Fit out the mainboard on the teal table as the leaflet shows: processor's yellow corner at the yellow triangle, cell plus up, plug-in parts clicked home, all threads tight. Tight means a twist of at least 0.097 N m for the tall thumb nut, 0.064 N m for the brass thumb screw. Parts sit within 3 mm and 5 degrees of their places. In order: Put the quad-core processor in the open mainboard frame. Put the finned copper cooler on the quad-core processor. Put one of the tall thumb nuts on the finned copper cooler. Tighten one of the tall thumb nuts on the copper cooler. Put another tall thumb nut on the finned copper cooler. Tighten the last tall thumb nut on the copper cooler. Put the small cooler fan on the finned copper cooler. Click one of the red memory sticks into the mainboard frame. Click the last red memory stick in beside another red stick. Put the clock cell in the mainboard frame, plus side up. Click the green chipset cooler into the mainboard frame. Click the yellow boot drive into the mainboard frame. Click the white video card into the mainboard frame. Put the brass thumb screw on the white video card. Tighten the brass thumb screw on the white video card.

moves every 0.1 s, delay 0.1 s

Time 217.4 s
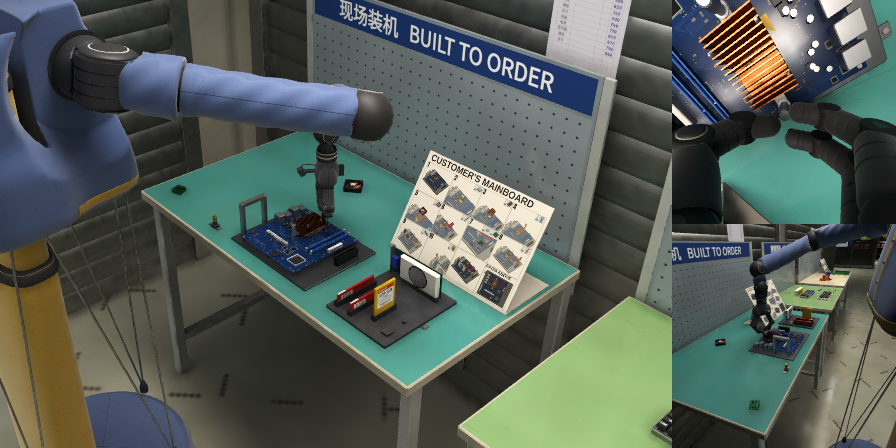C533 R496810752500600500489500599005t500485659i515514661m485511660e517685654

Rt500503498i500496498m500498499
Rt500510493i500491494m500494495
Rt500517489i500485491m500489492
Rt500519487i500482489m500489492
R499499500500501500500t500520487i500480489m500491496
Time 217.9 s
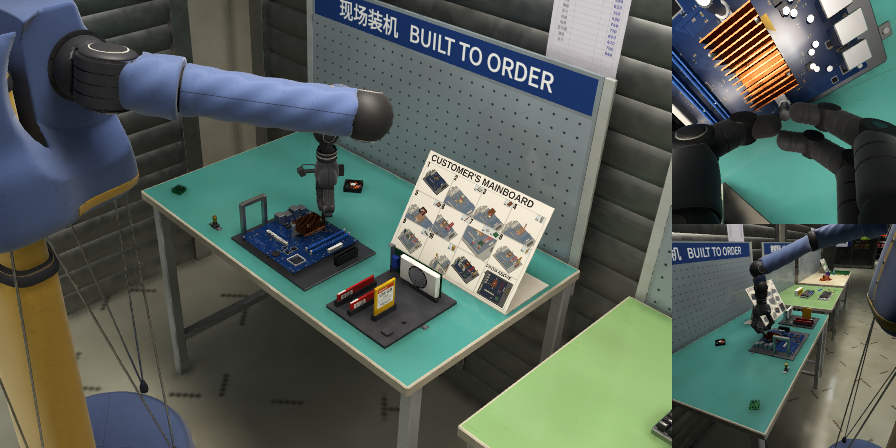C533 R496810752500600500489500599000t500486659i515514661m485501654e517685654

R499499501500503500500
R499499501500506500500i500478488
R499499501500507500500t500520486m500494497
R498499501500507500500
hold
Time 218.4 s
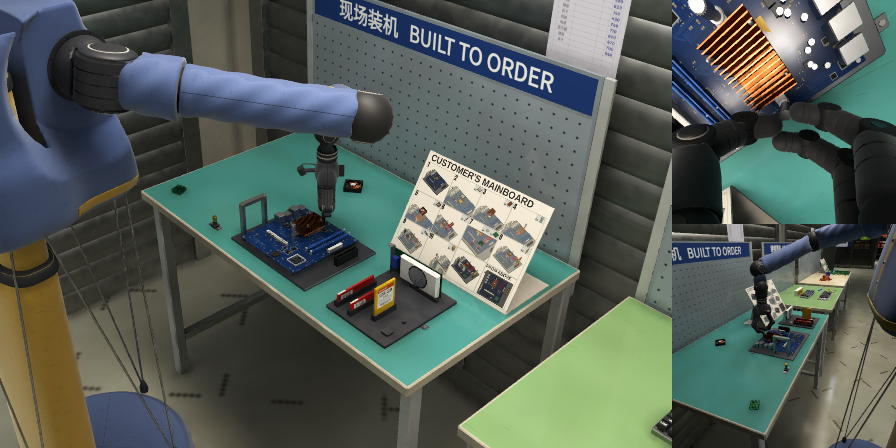C533 R497810751500600500497500600000t500487659i515514662m485499655e517685653

R498500501500502500500
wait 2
R498499501t500512493i500487494m500497498
Rt500501500i500498500m500499500
R498498501t500499500i500501500m500501500
R498496501t500497500i500503500m500503500
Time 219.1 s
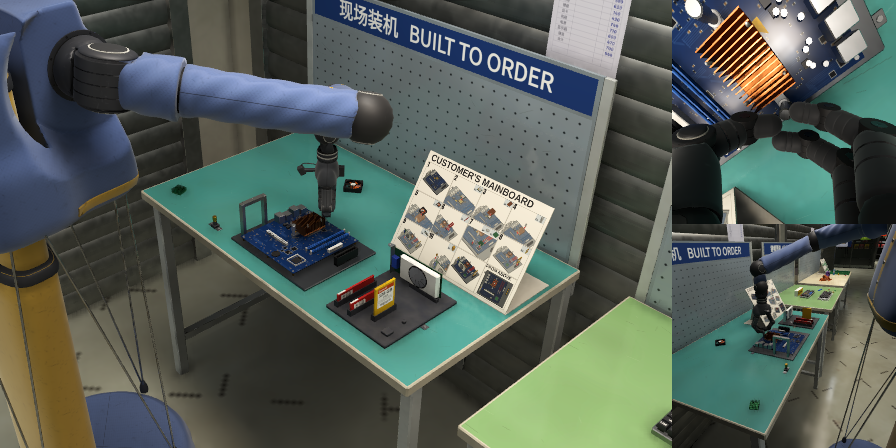C533 R497810751500600500500500600000t500486660i515514662m485499655e517686653

R499488504t500496499i500505500m500504500
R502480509500501499500t500492499i500508499m500514501e501490508
R507479523500502499500t500486501i500514499m500521503e501488519
R512483538500503500500t500481501i500520504m500526505
R516492550499503500500t500483508i500524517m500531517
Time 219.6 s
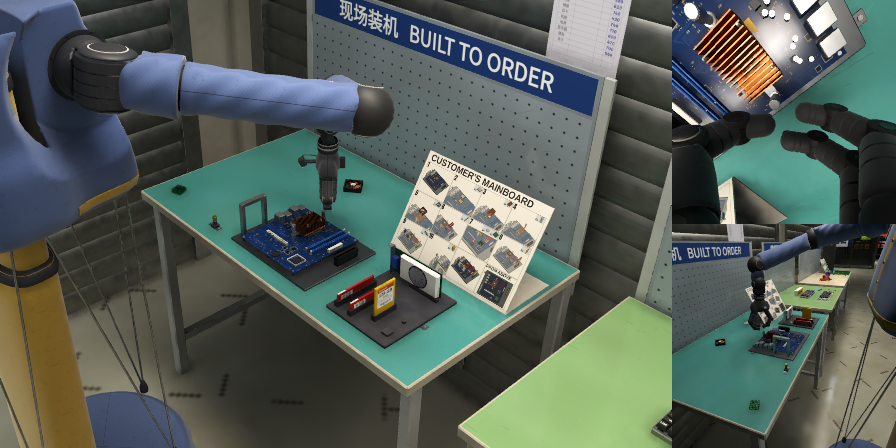C533 R498804757500600500502499600017t500477659i515522661m485511656e517682657

R518498557499504500500t500479516i500518514m500528519
R518502561500504500500i500508508m500519514e489504555
R519505560501504499500i500504503m500509506e486506557
R519506558501504498500e483508557
R517508555501504499500e480510557
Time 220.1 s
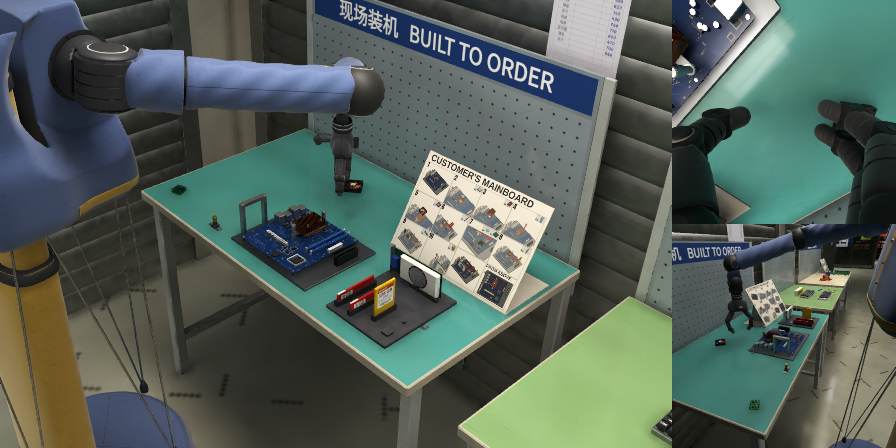C533 R508803786499600499509501600075t500450676i515547677m485548677e512683684

R515508549501503499500e480507551
R513508541501503498500
R510505531501502498500
R507503521
R503501510501501499500
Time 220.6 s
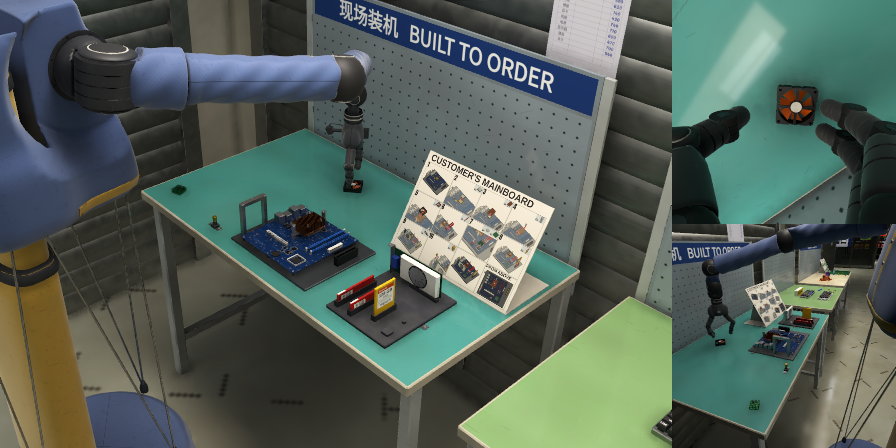C533 R516808811499600499514501599077t500450676i515549678m485549678e502686709

hold
R499498500
hold
R499500500e499506504
R499508500e497511505
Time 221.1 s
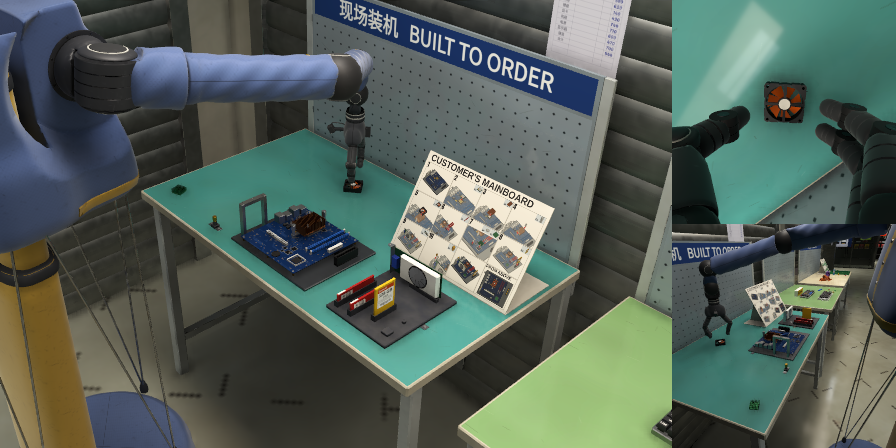C533 R518808813500600500515500599077t500450676i515549678m485549678e501687712

R500516500500499499500
R501518500
R499520500
R498516500
R498512499
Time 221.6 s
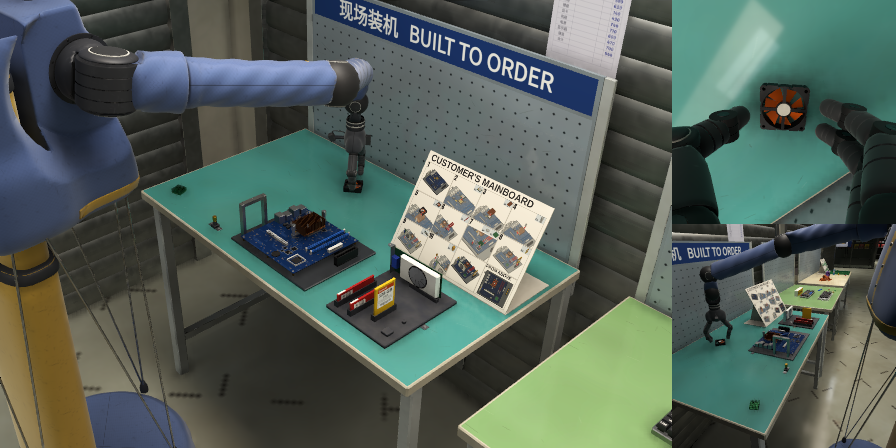C533 R518817814500600500514500599077t500450676i515549678m485549678e500692714

R499505499
hold
R499498500
hold
Rt500512500i500490500m500490500
Rt500517502i500487502m500487502
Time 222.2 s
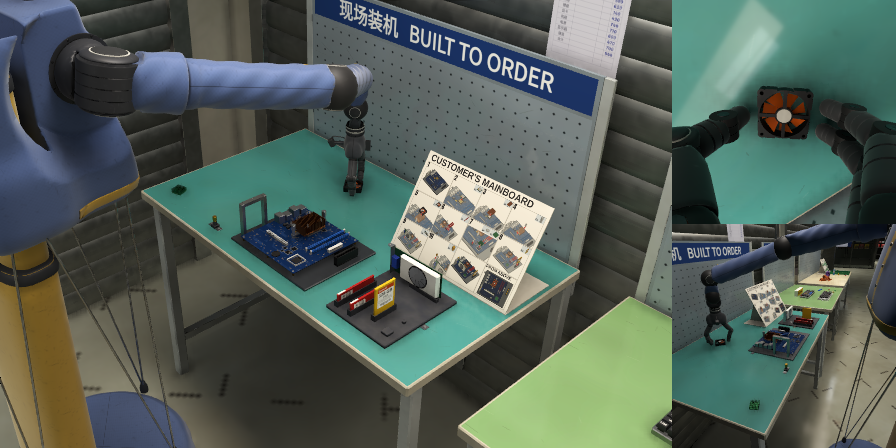C533 R518820813500600500514500599077t500450676i515549678m485549678e499694714

Rt500518502i500485501m500485501
Rt500518501i500485501m500485501
Rt500520499i500483499m500483499
Rt500523497i500483498m500483498
Rt500523496
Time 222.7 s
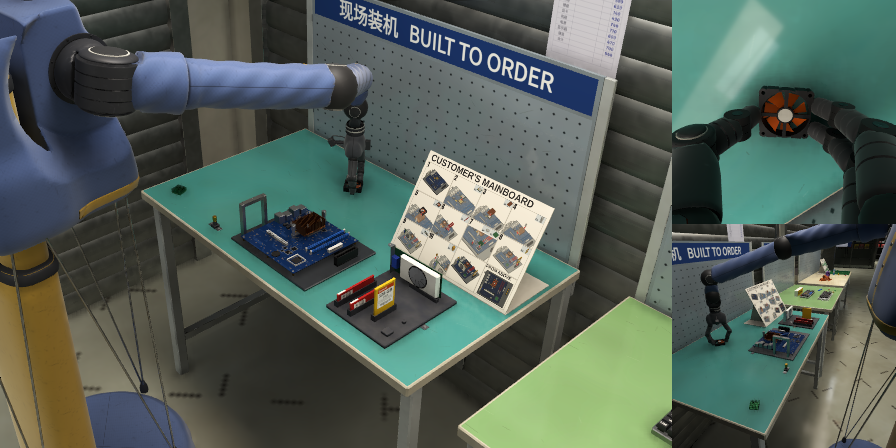C533 R518820814500600500514500599054t500463680i515539681m485539681e499694714

Ri500483497m500483497
hold
hold
R496491495500499500500
R493481488500496500500
R487474474501491499500
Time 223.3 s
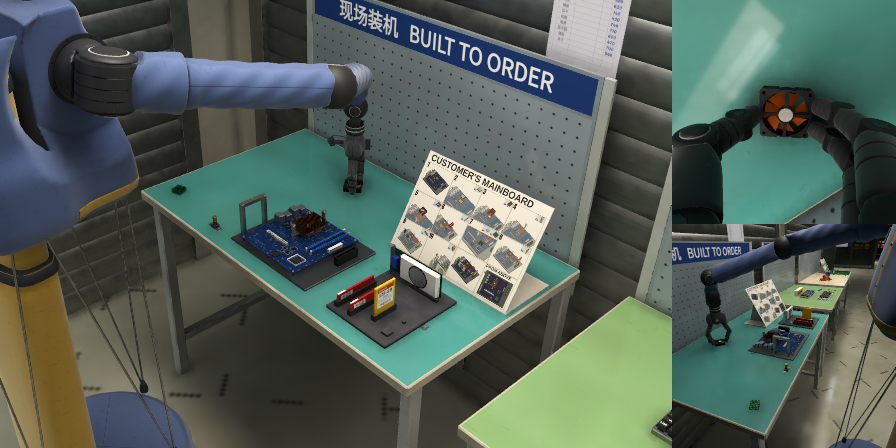C533 R518819813500600499514501599054t500463681i515539681m485539681e499694713

R480474462501487500500e522484461
R476476452500484500500e522483454
R473478447499482501500e520484451
R471481444499480501500e518486449
R471482443499480501500e515487450
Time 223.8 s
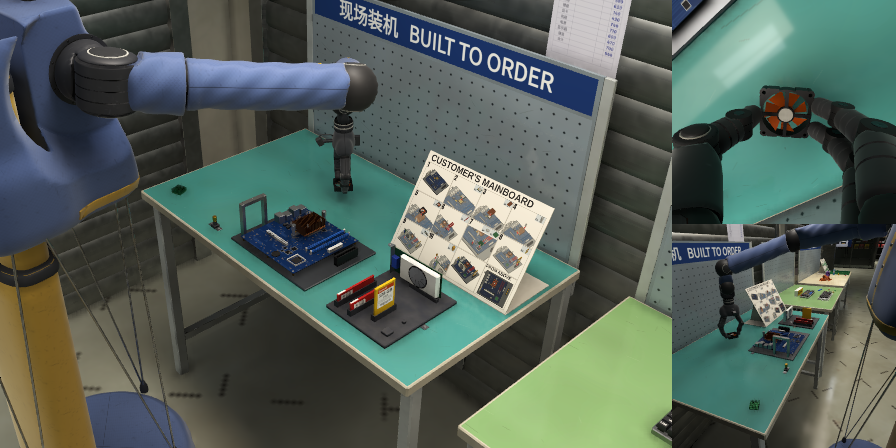C533 R508807792502600501490499599054t500463681i515539681m485539681e511684690

R471484443499480501500e512488451
R471486442499480501500
R471488443499480501500
R472490445499480501500
R475493451499482501500e503494462
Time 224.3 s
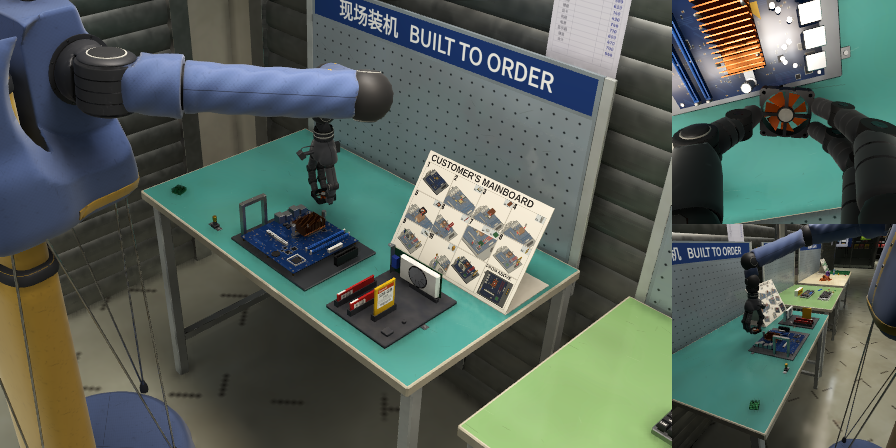C533 R493800762501600501454499589054t500463681i515539681m485539681e517678662

R479497459498486501500
R484503470498490501500
R489507481499493501500
R494505491
hold
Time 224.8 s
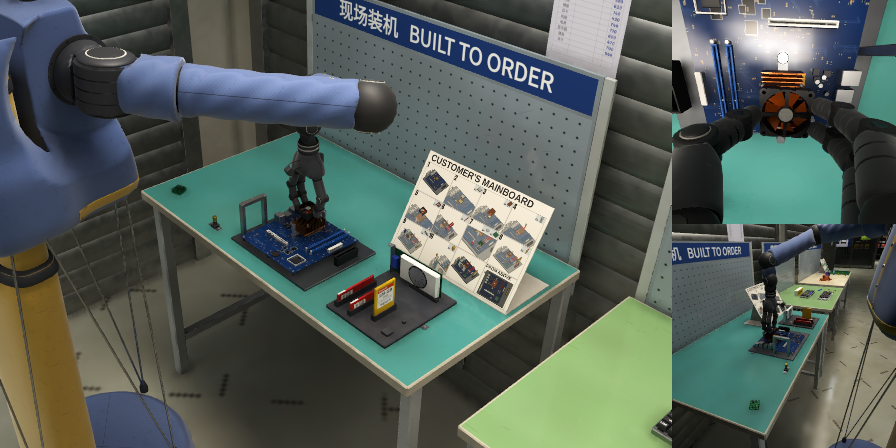C533 R484800743500600501435500576054t500463681i515539681m485539681e518677648

hold
hold
R500499500499499500500
R502501501498499499500
R503502501498500498500
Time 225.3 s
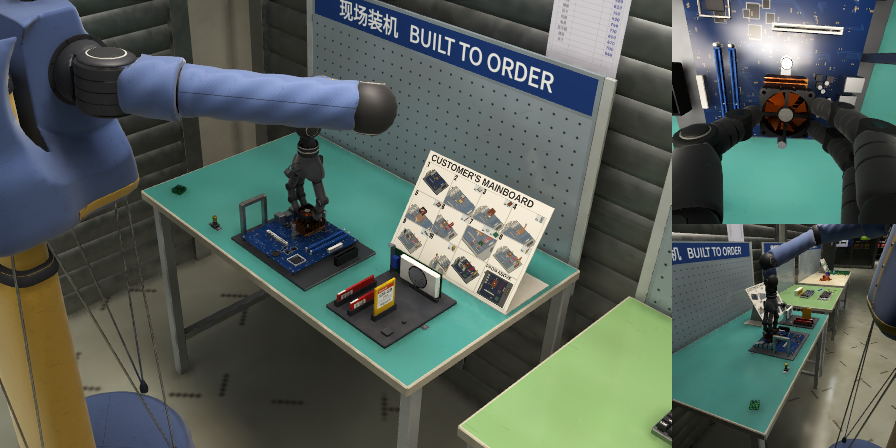C533 R484801742500600499434500575054t500463681i515539681m485539681e518677647

R501502501
R499503500
R498503500
R499503500
R499503500
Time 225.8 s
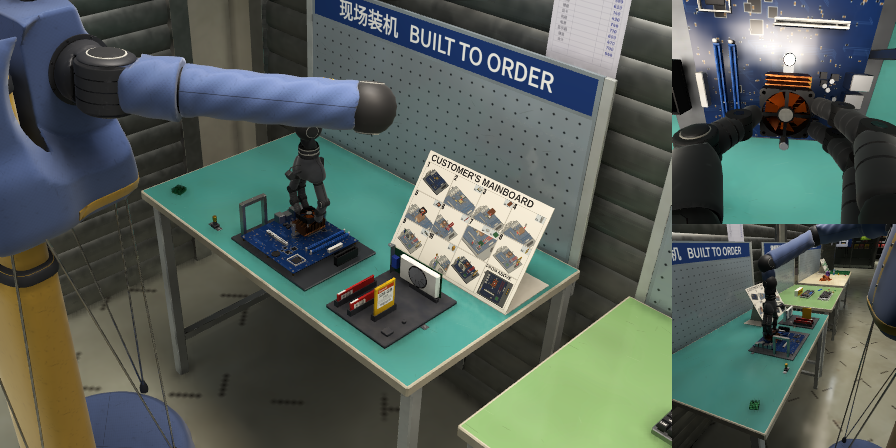C533 R485803742501600498434502575054t500463681i515539681m485539681e518678650

R498503499
R498498500
hold
hold
hold
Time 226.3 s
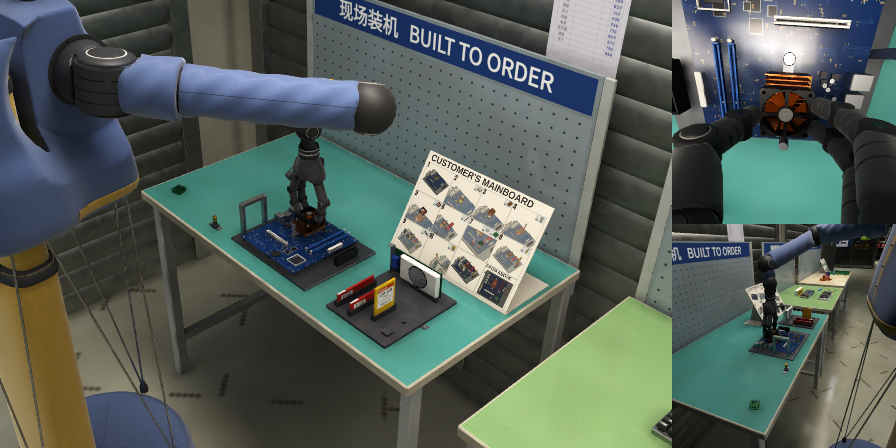C533 R485803742501600498434502575054t500463681i515539681m485539681e518679650

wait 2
R498495499
R498492500
R499492500
R499496500
hold
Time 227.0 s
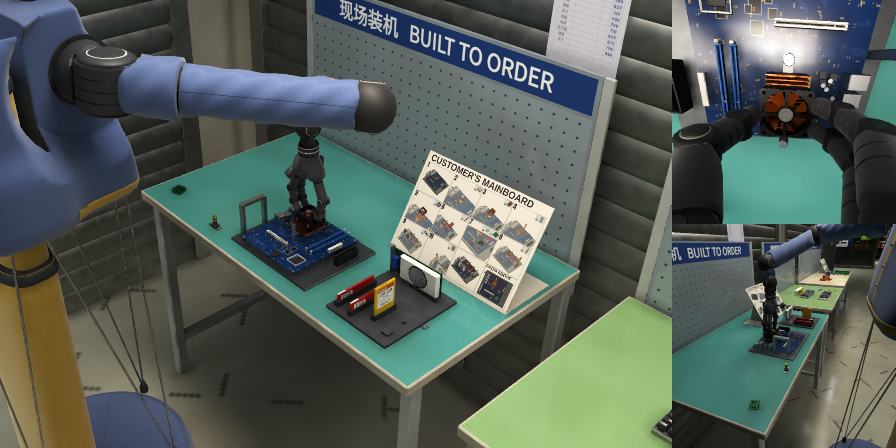C533 R485801742501600498434502575054t500463681i515539681m485539681e518678649

hold
R499499500501499499500
R499501501503499498500
R499503500503500498500
R499503500
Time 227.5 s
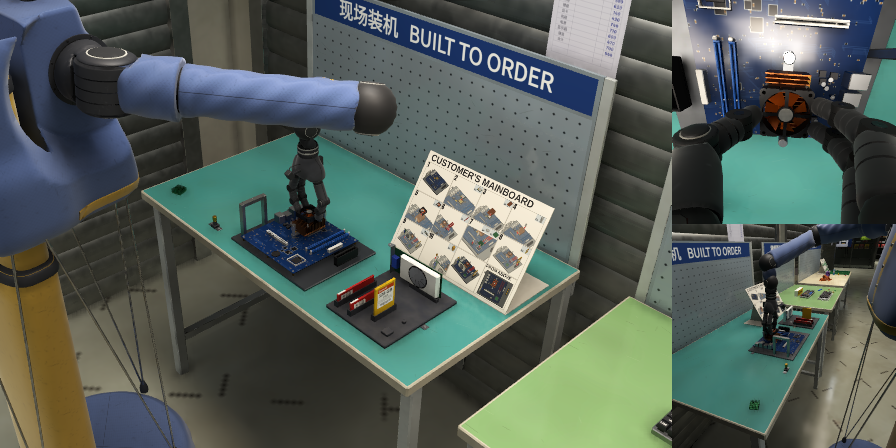C533 R485802742503600501433502574054t500463681i515539681m485539681e518678648

R498503500
R498503500
R499504500
R499498500
hold
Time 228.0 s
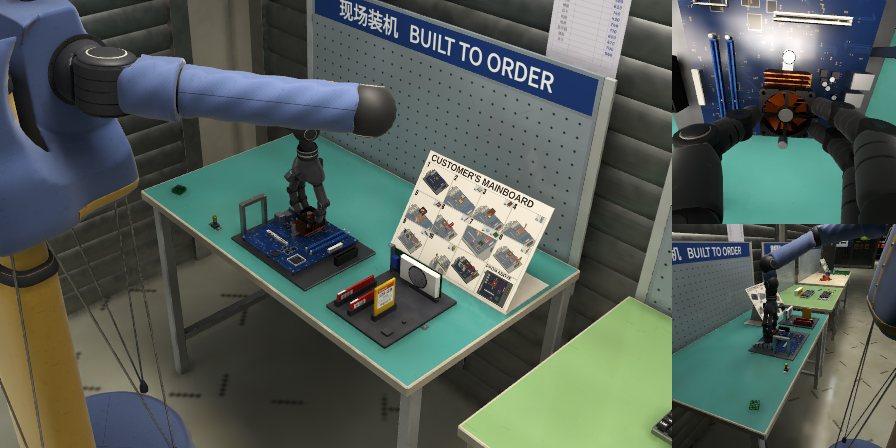C533 R485803742503600501433501574054t500463681i515539681m485540681e518679648

hold
hold
hold
hold
R498496499
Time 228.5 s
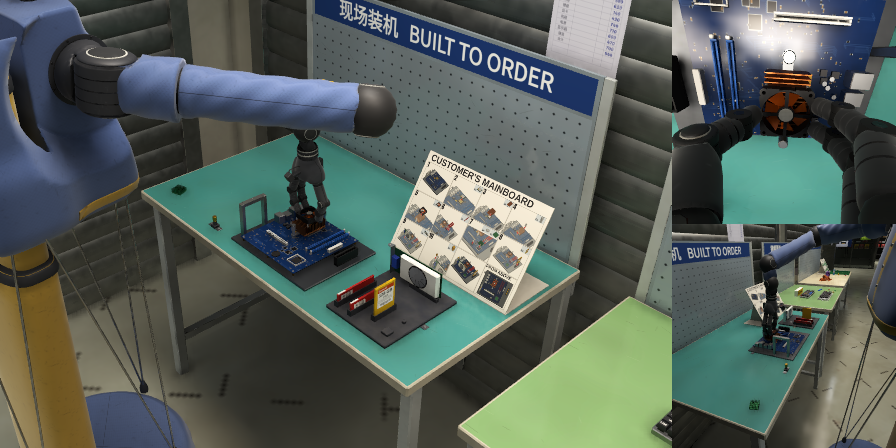C533 R485803742503600501433501575054t500463681i515539681m485540681e518679648

R499494499
R499494500
hold
hold
hold
R498499499
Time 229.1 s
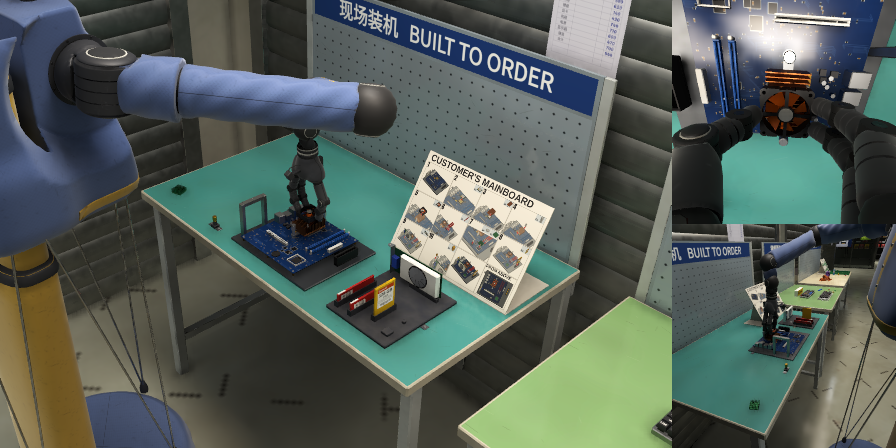C533 R485802742504600501433501575054t500463681i515540681m485540681e518679647

R498500498498500501500
R498501499
R498503500
R499504499
R499503499
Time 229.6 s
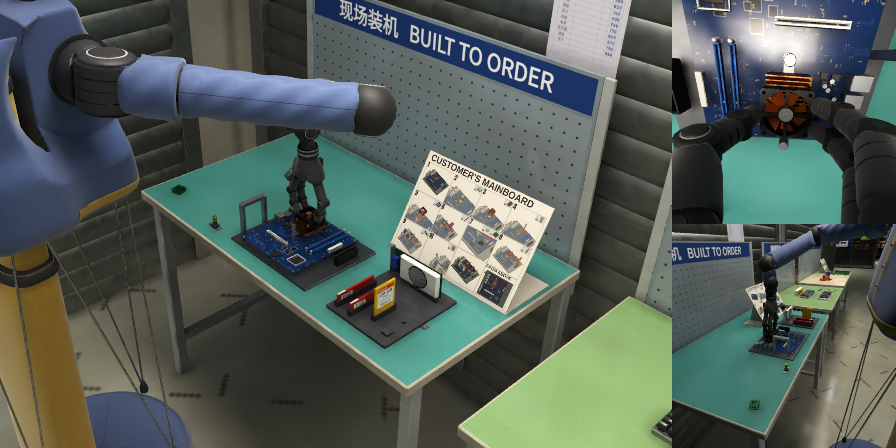C533 R485803742502600499433502574054t500463681i515540681m485540681e518679648

R499498500
hold
hold
hold
hold
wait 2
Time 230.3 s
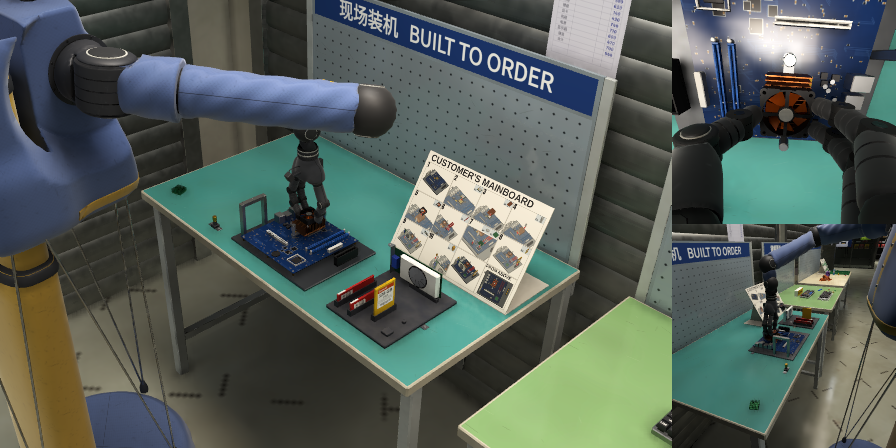C533 R485803742502600500433502575054t500464681i515540681m485540681e518680648

R499500500
R500502500500500501500
R500502500
hold
R499499500
hold
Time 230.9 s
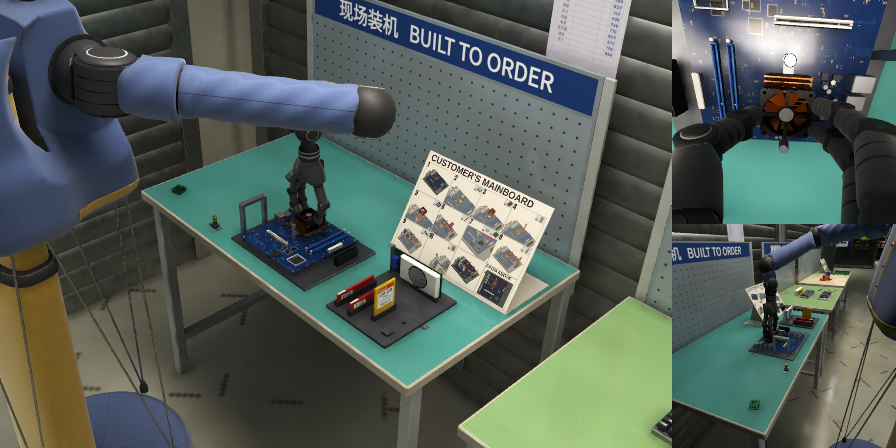C533 R485804742501600499433501575054t500464681i515540681m485540681e518680648

hold
R499500500
R499502500
R499503500
R499504500
R499506500
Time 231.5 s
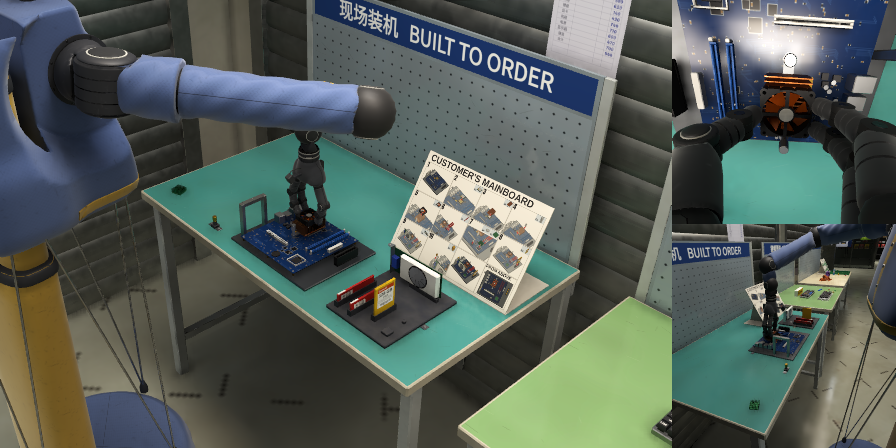C533 R485805742501600500433501575054t500464681i515540681m485540681e518681648

R499508500
R499499500
hold
hold
hold
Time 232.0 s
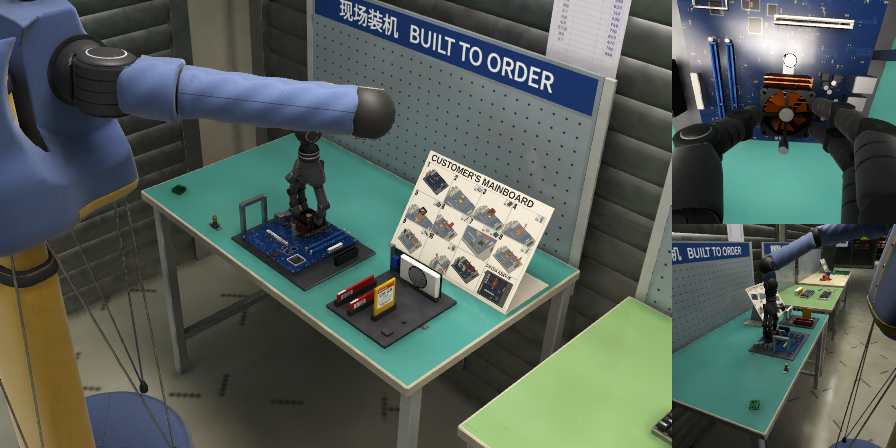C533 R485805742501600499433501575054t500464681i515540681m485540681e518681648

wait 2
R499499500t500497499i500508500m500508500
Rt500476498i500513500m500513500
Rt500475498i500518499m500518499
Rt500477497i500509499m500509499
Rt500495497i500499498m500499498
